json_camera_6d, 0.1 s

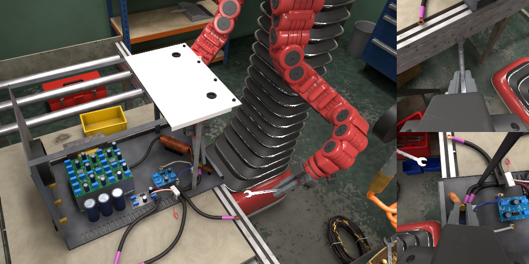R 6 97 1091, 10 95 30, -95 18 -25, 12. L 257 195 1078, -64 56 53, -6 -72 69, 9. Camera 916, 6 -69 -72
{"right": {"position": [0.006, 0.097, 1.091], "rotation": [0.289, 0.258, -0.922, -0.952, 0.180, -0.248], "gripper": 0.012}, "left": {"position": [0.257, 0.195, 1.078], "rotation": [-0.769, -0.408, -0.492, -0.058, -0.722, 0.690], "gripper": 0.009}}

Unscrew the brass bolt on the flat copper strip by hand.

{"right": {"position": [0.004, 0.099, 1.093], "rotation": [0.432, 0.227, -0.873, -0.885, 0.295, -0.361], "gripper": 0.000}, "left": {"position": [0.256, 0.195, 1.077], "rotation": [-0.769, -0.408, -0.493, -0.059, -0.723, 0.689], "gripper": 0.000}}
